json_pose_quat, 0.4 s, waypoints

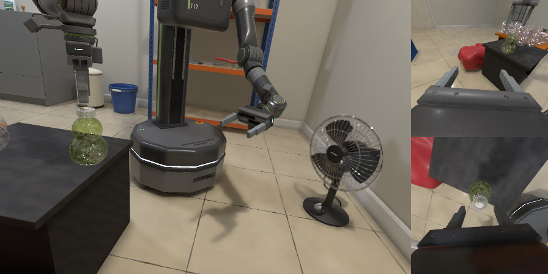R 367 -524 192, 0 0 -100, -97 24 0, 66. L 538 -143 115, 8 -97 -24, -100 -9 0, 98. Camera 985 -634 326, -72 60 -36, 60 79 11
{"right": {"position": [0.367, -0.524, 0.192], "rotation": [0.001, -0.615, 0.789, 0.000], "gripper": 0.066}, "left": {"position": [0.538, -0.143, 0.115], "rotation": [0.416, 0.582, -0.532, 0.452], "gripper": 0.098}}

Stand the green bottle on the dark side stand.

{"right": {"position": [0.368, -0.525, 0.219], "rotation": [0.000, -0.615, 0.789, 0.000]}, "left": {"position": [0.539, -0.142, 0.115], "rotation": [0.415, 0.582, -0.532, 0.455]}}
